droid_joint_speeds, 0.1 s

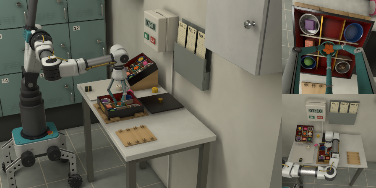R joints 104 99 -86 97 -90 95 -161, 418 -575 47, 1 0 -100, 93 -36 1, 30, tips 0 -22 200, 18 10 199, -18 11 200. Torso joints 186. Base. Camera -275 -2468 1047, 36 83 -43, 92 -40 0

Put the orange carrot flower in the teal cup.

[0.03, -0.01, 0.10, -0.01, 0.01, 0.13, 0.00, 0.82, 0.000, 0.000, 0.000, 0.000, 0.000, 0.000, 0.000, 0.000, 0.000, 0.000, 0.000, 0.000, 0.00]
